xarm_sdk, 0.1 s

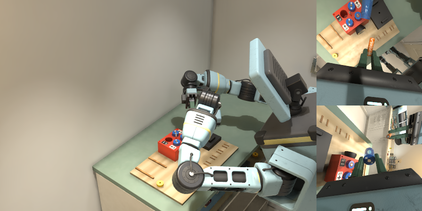R 545 28 1077, -52 73 -44, -28 34 90, 32. L 425 144 1114, 20 -28 -94, -83 -56 -1, 13. Base. Camera -110 1240 2031, 48 -69 -54, -83 -56 -3
right.set_servo_cartesian([545.2, 27.6, 1077.1, 116.2, 1.4, -143.8])
right.set_gripper_position(246)
left.set_servo_cartesian([424.6, 143.5, 1113.9, -179.5, -19.9, -56.0])
left.set_gripper_position(98)
base.move(0.0, 0.0, 0.0)

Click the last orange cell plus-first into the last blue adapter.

right.set_servo_cartesian([525.0, 42.3, 1092.9, 101.6, 0.5, -144.5])
right.set_gripper_position(169)
left.set_servo_cartesian([424.6, 143.4, 1114.2, -179.4, -19.9, -56.0])
left.set_gripper_position(0)
base.move(0.0, 0.1, 0.0)
